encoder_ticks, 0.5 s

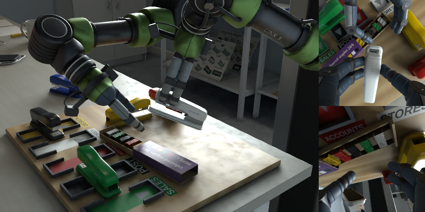R joints -4 25 68 48 -111 133, 489 -99 812, -64 6 -76, -19 -98 9, 54, tips 0 -36 145, 12 35 146, -12 35 146. L joints -28 2 117 39 -106 85, 435 -36 875, 31 -14 -94, -65 -76 -10, 20, tips 0 19 144, 12 -18 146, -12 -18 146. Torso joints 588. Camera 873 525 1160, -54 -74 -40, -80 59 -1
2000,2337,2822,2598,785,3557,54,0,-36,145,12,35,146,-12,35,146,1733,2076,3379,2494,839,3017,20,0,19,144,12,-18,146,-12,-18,146,588

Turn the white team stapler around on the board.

1999,2336,2824,2598,785,3558,54,0,-36,145,12,35,146,-12,35,146,1713,2165,3218,2463,903,3365,5,0,-1,135,12,-2,140,-12,-1,140,588
